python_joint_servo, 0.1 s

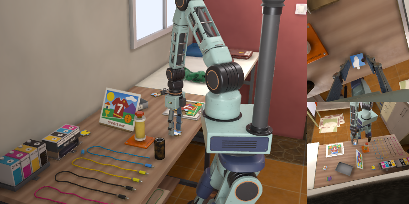R joints 60 39 0 131 -1 11 -28, 206 -300 28, 0 0 -100, -50 -86 0, 61. Torso joints 412. Base. Camera 219 1253 795, 5 -93 -37, -100 -5 -1
arm.servo_j([1.044, 0.674, 0.005, 2.285, -0.024, 0.186, -0.490])
arm.gripper.move(0.061)
torso.move(0.412)
base.move(0.000, 0.000, 0.000)

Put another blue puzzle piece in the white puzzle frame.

arm.servo_j([1.044, 0.685, 0.005, 2.284, -0.025, 0.174, -0.489])
arm.gripper.move(0.059)
